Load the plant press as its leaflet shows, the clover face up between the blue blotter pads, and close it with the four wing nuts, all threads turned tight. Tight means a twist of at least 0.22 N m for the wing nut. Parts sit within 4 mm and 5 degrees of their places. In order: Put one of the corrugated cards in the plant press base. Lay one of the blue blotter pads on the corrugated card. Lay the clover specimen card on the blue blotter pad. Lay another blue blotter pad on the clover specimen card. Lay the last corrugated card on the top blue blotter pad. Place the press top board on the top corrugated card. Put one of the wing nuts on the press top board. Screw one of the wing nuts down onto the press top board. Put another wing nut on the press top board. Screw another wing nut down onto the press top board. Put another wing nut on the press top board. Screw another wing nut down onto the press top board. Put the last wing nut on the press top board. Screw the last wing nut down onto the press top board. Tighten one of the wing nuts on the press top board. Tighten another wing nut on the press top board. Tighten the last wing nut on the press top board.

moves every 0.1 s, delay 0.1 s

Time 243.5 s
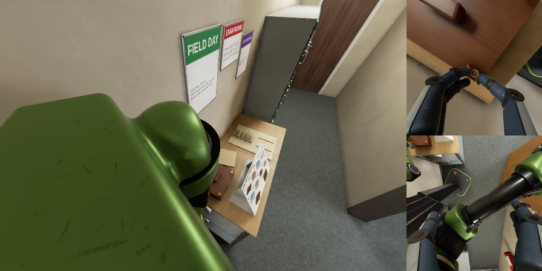C547 R572550195501600500587499451126t500425646i512574647m488574647e628569187 L497737360507597525480526405013t500515645i512485647m488486647e488660278 E566546

L499500500501518502500
L499500500501518502500
L500500500501518503500
L500500500501518503500t500501501
L500500500501518503500
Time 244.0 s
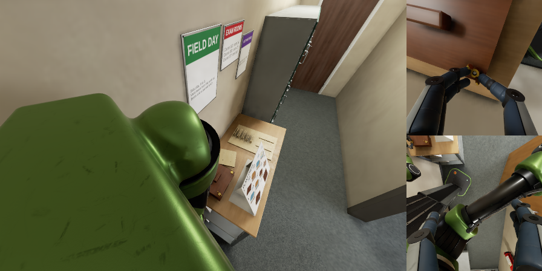C547 R572550195501600500587499451126t500425646i512574647m488574647e628569187 L497737360510597524456526414013t500516645i512485646m488486647e488660278 E566546

L499500500501518502500
L499501500501517502500i500505499
L499501500501517502500
L500501500501518503500
L500501500501518503500
